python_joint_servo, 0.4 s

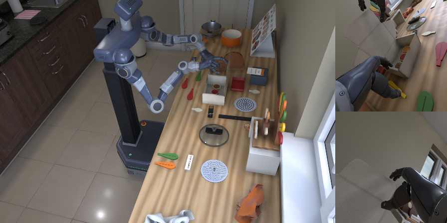R joints 4 35 -48 96 -54 -51 62, 623 -5 274, 90 1 -43, 43 3 90, 76, tips 15 1 125, 24 92 126, 6 92 125, -10 40 66, -21 40 59. L joints 67 54 -76 102 71 -62 -19, 510 193 106, 15 -14 -98, -72 66 -21, 75, tips 15 -2 125, 24 -92 126, 6 -92 125, -10 -40 66, -21 -39 60. Torso joints 559. Base. Camera 732 -1437 1279, -24 68 -69, 96 25 -8
right.servo_j([0.066, 0.606, -0.835, 1.680, -0.934, -0.884, 1.082])
right.gripper.move(0.076)
right.move_thumb(0.015, 0.001, 0.125)
right.move_index(0.024, 0.092, 0.126)
right.move_middle(0.006, 0.092, 0.125)
right.move_ring(-0.010, 0.040, 0.066)
right.move_little(-0.021, 0.040, 0.059)
left.servo_j([1.170, 0.942, -1.318, 1.783, 1.233, -1.081, -0.335])
left.gripper.move(0.075)
left.move_thumb(0.015, -0.002, 0.125)
left.move_index(0.024, -0.092, 0.126)
left.move_middle(0.006, -0.092, 0.125)
left.move_ring(-0.010, -0.040, 0.066)
left.move_little(-0.021, -0.039, 0.060)
torso.move(0.559)
base.move(0.000, 0.000, 0.000)

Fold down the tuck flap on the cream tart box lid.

right.servo_j([0.073, 0.636, -0.817, 1.565, -1.051, -0.819, 1.241])
right.gripper.move(0.077)
right.move_middle(0.006, 0.093, 0.125)
right.move_ring(-0.010, 0.040, 0.065)
left.servo_j([1.171, 0.941, -1.319, 1.784, 1.233, -1.081, -0.335])
left.gripper.move(0.076)
left.move_thumb(0.015, -0.001, 0.125)
left.move_ring(-0.010, -0.041, 0.066)
